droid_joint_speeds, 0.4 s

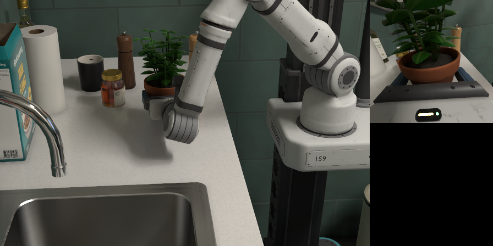R joints 64 40 118 108 -94 160, 41 -446 81, -99 -14 -5, -14 99 -3, 101. Torso joints 481. Camera 1433 -475 703, -89 5 -46, 6 100 -1

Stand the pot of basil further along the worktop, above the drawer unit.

[0.03, 0.06, 0.02, 0.07, 0.01, 0.08, 0.16, 0.000]
